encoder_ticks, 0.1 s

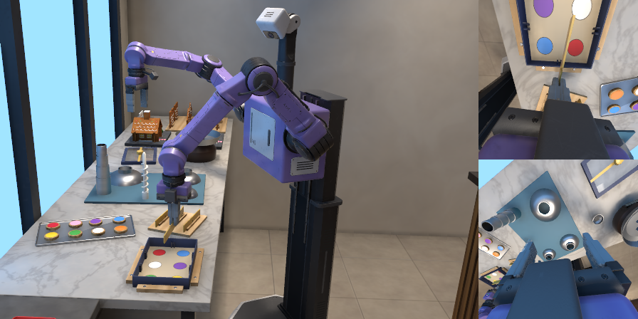R joints 157 61 35 88 74 123 -167, 477 -436 312, 0 0 -100, -66 -75 0, 94. L joints 141 3 13 103 -3 -47 91, 499 175 85, 0 -1 -100, 85 -52 0, 2. Torso joints 705. Base. Camera 859 1481 723, -38 -87 -31, -92 39 3
3836,2743,2445,3048,2888,3448,148,94,3658,2083,2197,3223,2013,1513,3086,2,705,0,0,2048

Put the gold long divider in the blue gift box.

3835,2742,2445,3048,2888,3448,149,94,3630,2164,2121,3152,2001,1471,3049,0,705,0,0,2048
